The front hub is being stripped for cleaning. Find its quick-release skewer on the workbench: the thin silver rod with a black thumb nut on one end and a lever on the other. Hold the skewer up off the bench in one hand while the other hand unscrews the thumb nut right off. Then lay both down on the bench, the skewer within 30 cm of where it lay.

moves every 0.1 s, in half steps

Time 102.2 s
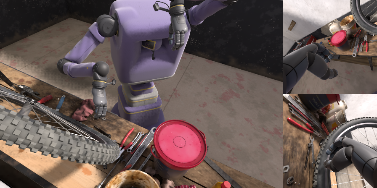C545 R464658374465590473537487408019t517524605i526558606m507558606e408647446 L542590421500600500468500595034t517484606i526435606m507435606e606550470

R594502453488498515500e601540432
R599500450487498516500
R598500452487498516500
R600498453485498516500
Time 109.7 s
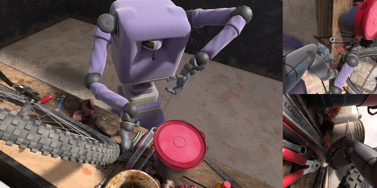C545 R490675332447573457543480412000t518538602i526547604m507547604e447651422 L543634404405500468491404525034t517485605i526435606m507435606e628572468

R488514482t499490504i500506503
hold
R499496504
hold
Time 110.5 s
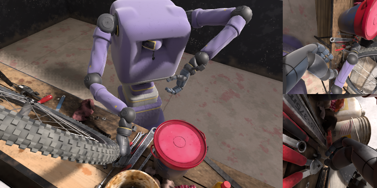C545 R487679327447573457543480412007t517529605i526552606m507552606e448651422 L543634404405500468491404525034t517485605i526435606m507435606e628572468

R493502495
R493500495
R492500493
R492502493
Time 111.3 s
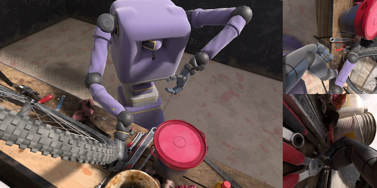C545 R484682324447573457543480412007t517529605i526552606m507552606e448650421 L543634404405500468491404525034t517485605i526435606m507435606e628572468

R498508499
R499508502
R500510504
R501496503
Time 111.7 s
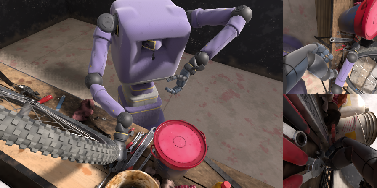C545 R484683323447573456543479412007t516529605i526551606m507551606e449651422 L543634404405500468491404525034t517485605i526435606m507435606e628572468

hold
hold
hold
hold
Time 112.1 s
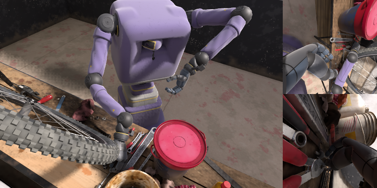C545 R484683323447573457543480412007t516529605i526552606m507552606e449651421 L543634404405500468491404525034t517485605i526435606m507435606e628572468

hold
hold
R498498506
R498502510i500501500
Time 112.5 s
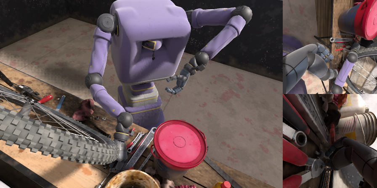C545 R484683324447573457544480412007t516529605i526552606m507552606e449651422 L543634404405500468491404525034t517485605i526435606m507435606e628572468

R499502514
R502504518
R502504518
R502504518t501498501i500499500
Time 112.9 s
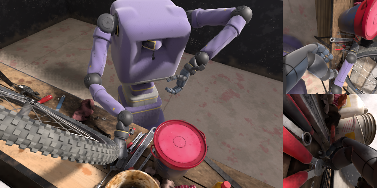C545 R484683326447573457543479412008t516530605i526553607m507553607e447652423 L543634404405500468491404525034t517485605i526435606m507435606e628572468

R501504515
R501504513
R500504511i500498500
hold
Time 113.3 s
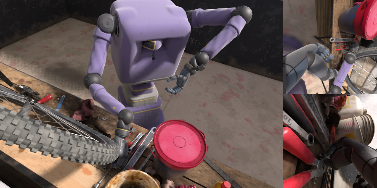C545 R485683328447573456543479412009t517529606i526553607m507553607e446653424 L543634404405500468491404525034t517485605i526435606m507435606e628572468

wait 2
Rt501498501i500497500
hold
R500502506502496501500t501490500i500504500m500505500
R503500510502490501500t501489500i500506500
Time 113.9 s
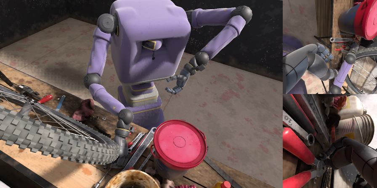C545 R485683328447573456544479412009t517529606i526553607m507553607e446653424 L543634404405500468491404525034t517485605i526435606m507435606e628572468

R506500513502486501500t501488499i500507499
R507498516503490499500t501491499
R508498518505492498500i500501500
R507498520508490495500
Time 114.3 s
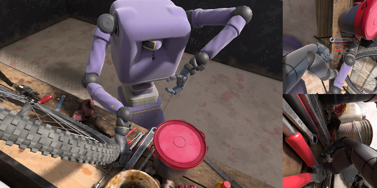C545 R487683331452574454551481416025t516518605i526559607m507559607e443653425 L543634404405500468491404525034t517485605i526435606m507435606e628572468

R507498520511486494500t502498501
R507498520511484494500t502499501
R508498518511486494500i500498499
R506498513510490495500t501509499i500494498m500497499
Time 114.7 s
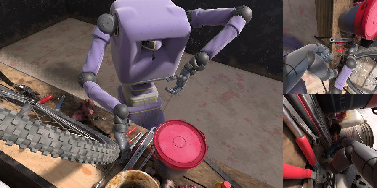C545 R488683334460580455559485421025t516518605i526558607m507558607e438652426 L543634404405500468491404525034t517485605i526435606m507435606e628572468

R503498508505492498500t502516497i500489496m500494498
R502500505503496499500t501516496
Rt499497501i500504501m500504501
Rt499493502i500506502
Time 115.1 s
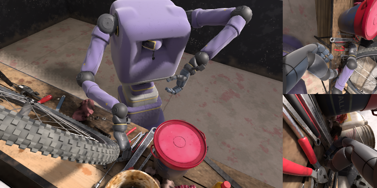C545 R489683335462582456561486422010t517528604i526554605m507554605e437651425 L543634404405500468491404525034t517485605i526435606m507435606e628572468

Rt500492502i500507502
Rt500496501i500507502
Rt500499500i500507502m500503501
Rt500506500i500498501m500497501
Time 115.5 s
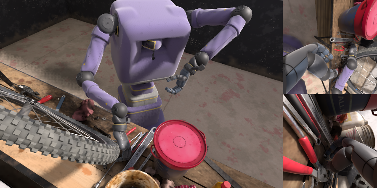C545 R489683336462582456561487422019t516521606i526556606m507556606e437651425 L543634404405500468491404525034t517485605i526435606m507435606e628572467

Ri500497501
Rt500506500i500497501m500496501
R499500502t500505500i500496500m500496500
Rt501500500i500501500m500495500
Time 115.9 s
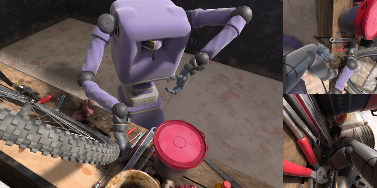C545 R489683335463582456561486422011t516527606i526553607m507553607e437651425 L543634404405500468491404525034t517485605i526435606m507435606e628572468

Ri500500499m500494500
Rt500499500
Ri500501500
Rm500494500
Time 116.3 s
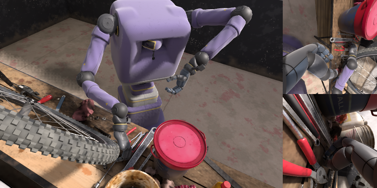C545 R489683335463582456561486422012t517525606i526552607m507552607e437651425 L543634404405500468491404525034t517485605i526435606m507435606e628572468

hold
Rt501506499i500497499m500498499
Rt501510497i500494497m500496498
Rt501513496i500492496
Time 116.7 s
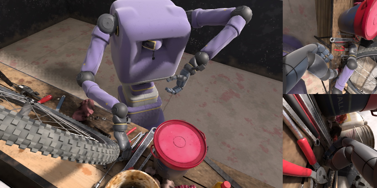C545 R489683335463582456561486422009t516527606i526552607m507552607e437651425 L543634404405500468491404525034t517485605i526435606m507435606e628572468

Rt501511497m500496498
hold
hold
R506498507503502499500
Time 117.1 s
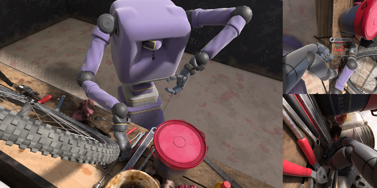C545 R489683335463582456561486422008t515528605i526551606m507551606e437651425 L543634404405500468491404525034t517485605i526435606m507435606e628572468

R514492514505506498500
R524484520508508497500
R530478522508508497500
R519482516t504508498i500494498
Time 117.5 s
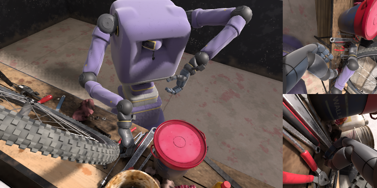C545 R494680339463585463557489418007t515528605i526551606m507551606e440652425 L543634404405500468491404525034t517485605i526435606m507435606e628572468

R507490509501502498500t504505499i500496499m500498500
Rt504504499
hold
hold
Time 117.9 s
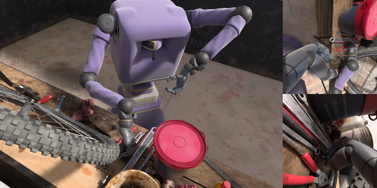C545 R494680340463585463557489418009t516527606i526551607m507551607e441652425 L543634404405500468491404525034t517485605i526435606m507435606e628572468

hold
hold
hold
R517482517508502495500
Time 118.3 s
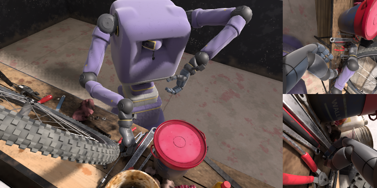C545 R494680340463585464556489418009t516526606i526551607m507551607e441652425 L543634404405500468491404525034t517485605i526435606m507435606e628572468

R535466537514506491500
R540456546517506489500
R536458546520504488500
R533458547520500486500
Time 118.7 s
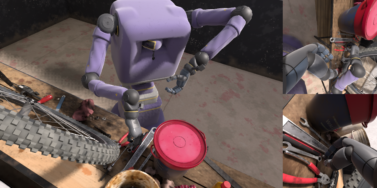C545 R503672350470593477553496415009t517526606i526551607m507551607e444651423 L543634404405500468491404525034t517485605i526435606m507435606e628572468

R529456548520498486500
R526454549523498485500e509488488
R524454550523498485500
R519456550523494485500
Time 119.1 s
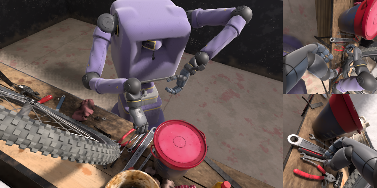C545 R509663361481598492555504417009t517526606i526551607m507551607e446649421 L543634404405500468491404525034t517485605i526435606m507435606e628572468

R514460553522490487500
R497470552516482491500
R481482548508474495500
R468492539505468498500
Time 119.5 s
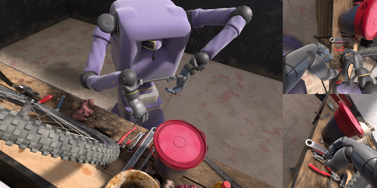C545 R507658371487599499568508427009t517526606i526551607m507551607e443649422 L543634404405500468491404525034t517485605i526435606m507435606e628572468

R462494530503468499500
R462494526502468501500
R460496525502468501500
R458496525503468499500
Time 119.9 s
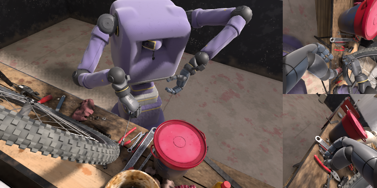C545 R499657377488599498584509446009t517526606i526551607m507551607e433649425 L543634404405500468491404525034t517485605i526435606m507435606e628572468

R458496526502470501500
R458496531500470500500
R457498535500468500500
R453504538497468501500
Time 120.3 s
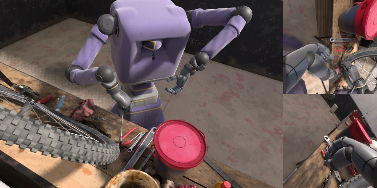C545 R491657382489599495593509464009t517526606i526551607m507551607e423647430 L543634404405500468491404525034t517485605i526435606m507435606e628572468

R452508541494470500500
R452512546490472498500
R451518548486474497500
R457526550482480495500e441498574
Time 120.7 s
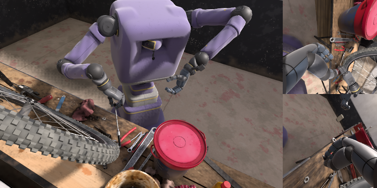C545 R479661392493598483599505486009t517526606i526551607m507551607e409645441 L543634404405500468491404525034t517485605i526435606m507435606e628572468

R463532550479484494500e448504585
R471536547477488493500e468524593
R474540544475492492500e488542603
R478546541474496490500e496542610
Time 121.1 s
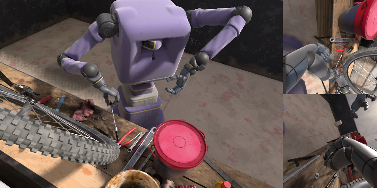C545 R473670401501594465600497493009t517526606i526551607m507551607e401649462 L543634404405500468491404525034t517485605i526435606m507435606e628572467

R481550538474496490500e501532612
R487546529475498492500
R492540521477498493500
R494534515481498493500
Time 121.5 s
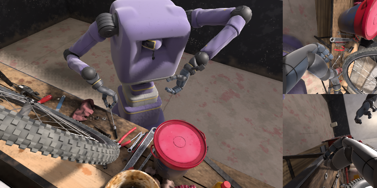C545 R470679405506587450599490496009t517526606i526551607m507551607e402655484 L543634404405500468491404525034t517485605i526435606m507435606e628572467

R496526509485500494500
R498514506491500496500
hold
hold
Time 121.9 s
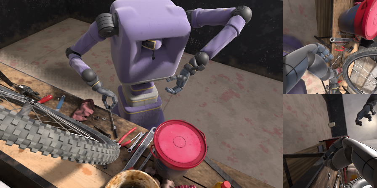C545 R470682406509582444599487497009t517526606i526551607m507551607e404655490 L543634404405500468491404525034t517485605i526435606m507435606e628572467

Rt501505499i500497499
Rt500502500i500499500m500499500
Rt500499500i500501500m500501500
Rt500497500i500503500m500503500
Rt500496500i500505500m500505500
Rt501489499i500513499m500512499
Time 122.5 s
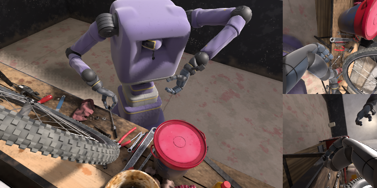C545 R470682406509582444599487497015t516524606i526554607m507554607e403655490 L543634404405500468491404525034t517485605i526435606m507435606e628572467

Rt500492500i500510500m500510500
Rt500495500
Ri500502500m500502500
hold
hold
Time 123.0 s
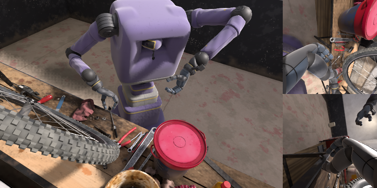C545 R470682406509583444599487497032t517516606i526563607m507563607e404655490 L543634404405500468491404525034t517485605i526435606m507435606e628572467

R501482503
R502460501
R505454493504498501500
R507462483511494504500
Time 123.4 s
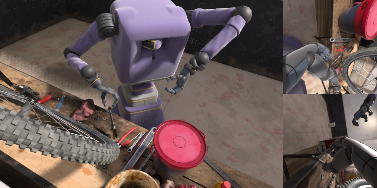C545 R470676405509584446599488498032t517516606i526563607m507563607e402654487 L543634404405500468491404525034t517485605i526435606m507435606e628572467

R509476471519488507500
R511490461524482509500
R513496456526482510500e503476387
R514498454528482511500
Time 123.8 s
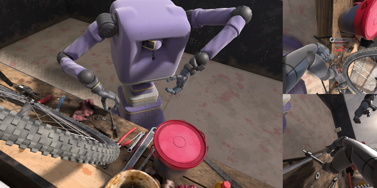C545 R473674396509593463599494509032t517516606i526563607m507563607e400649465 L543634404405500468491404525034t517485605i526435606m507435606e628572467

R513498456528482511500
R513496456528480511500
R514496454526480510500
R516496453526482510500
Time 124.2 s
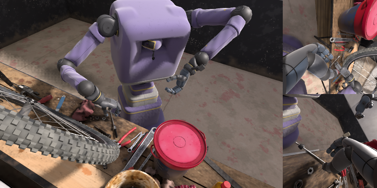C545 R476674387505599485597499523032t517516606i526563607m507563607e408647445 L543634404405500468491404525034t517485605i526435606m507435606e627572467

R516498453524484509500
R518500453522484509500
R519506452515488506500
R520512450
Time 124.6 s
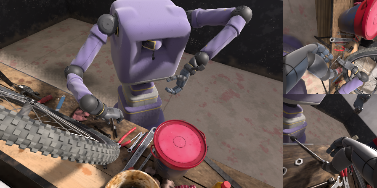C545 R479676376500600499594500533032t517516606i526563607m507563607e422646429 L543634404405500468491404525034t517485605i526435606m507435606e627572467

R513512466502500501500
R505504487
hold
hold
hold
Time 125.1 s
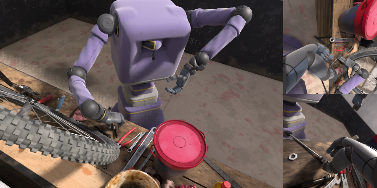C545 R480677373500600500595500533032t517516606i526563607m507563607e427646426 L543634404405500468491404525034t517485605i526435606m507435606e628572468

R501500503
R500504504500502500500
R500508504500504500500
R499508504
